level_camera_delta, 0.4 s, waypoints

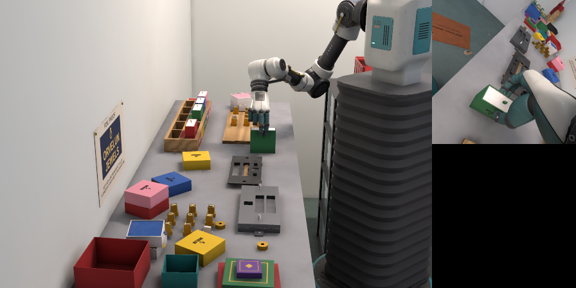R 170 653 1971, 1 100 0, -5 0 -100, 34, tips 15 22 125, 24 71 126, 6 71 125, -10 40 66, -21 39 60. Base. Camera 738, 0 34 94, 100 0 0

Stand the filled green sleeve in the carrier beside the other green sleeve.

R500500500500500500483t501514496i499492498m500494498r500500495l501500495 B500500500
